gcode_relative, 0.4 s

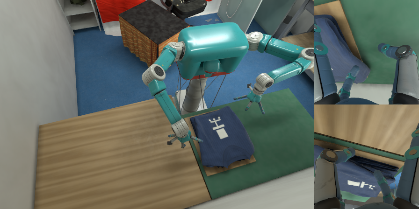R 560 -305 130, -1 27 -96, -91 40 12, 51, tips 0 -36 123, 95 0 110, 0 29 122, -94 0 111. L 424 154 128, 23 -12 -96, -61 75 -24, 51, tips 0 36 123, 95 0 110, 0 -29 122, -95 0 110. Base. Camera 871 -534 1132, -49 9 -86, 19 98 0

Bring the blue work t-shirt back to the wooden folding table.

T1 G91 G1 X-24.4 Y18.9 Z5.9 A-3.9 B-2.5 C6.7 S51.1
T1 M100 (thumb) 0.0 2.9 -0.3
T1 M100 (index) 0.3 0.0 -1.0
T1 M100 (middle) 0.0 4.2 1.3
T1 M100 (ring) -1.0 0.0 -1.1
T2 G91 G1 X-5.3 Y-19.2 Z7.6 A-0.1 B5.1 C10.7 S51.2
T2 M100 (thumb) 0.0 -1.0 0.1
T2 M100 (index) 0.6 0.0 -0.9
T2 M100 (middle) 0.0 -3.7 0.5
T2 M100 (ring) -1.1 0.0 -0.4
